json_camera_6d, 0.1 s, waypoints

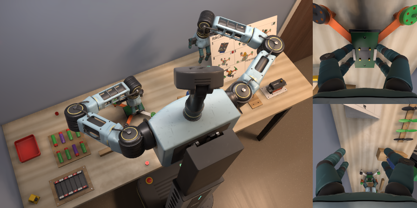R 210 -260 1525, -3 48 88, 44 80 -42, 85, tips 19 -51 131, 19 50 131, -19 51 131, -19 -50 131. L -119 16 1607, -3 47 88, -43 -80 41, 49, tips 19 32 131, 19 -33 131, -19 -33 131, -19 32 131. Base. Camera 1477, 3 -48 -88
{"right": {"position": [0.210, -0.260, 1.525], "rotation": [0.898, -0.370, 0.236, 0.438, 0.795, -0.420], "gripper": 0.085, "thumb": [0.019, -0.051, 0.131], "index": [0.019, 0.050, 0.131], "middle": [-0.019, 0.051, 0.131], "ring": [-0.019, -0.050, 0.131]}, "left": {"position": [-0.119, 0.016, 1.607], "rotation": [-0.902, 0.368, -0.228, -0.432, -0.802, 0.413], "gripper": 0.049, "thumb": [0.019, 0.032, 0.131], "index": [0.019, -0.033, 0.131], "middle": [-0.019, -0.033, 0.131], "ring": [-0.019, 0.032, 0.131]}, "base": [0.000, 0.000, 0.000]}

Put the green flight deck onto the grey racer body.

{"right": {"position": [0.210, -0.260, 1.525], "rotation": [0.898, -0.371, 0.235, 0.438, 0.795, -0.420], "gripper": 0.085, "thumb": [0.019, -0.051, 0.131], "index": [0.019, 0.051, 0.131], "middle": [-0.019, 0.051, 0.131], "ring": [-0.019, -0.051, 0.131]}, "left": {"position": [-0.119, 0.020, 1.615], "rotation": [-0.902, 0.371, -0.222, -0.432, -0.800, 0.417], "gripper": 0.034, "thumb": [0.019, 0.022, 0.129], "index": [0.019, -0.017, 0.128], "middle": [-0.019, -0.018, 0.128], "ring": [-0.019, 0.016, 0.128]}, "base": [-0.001, 0.000, 0.000]}
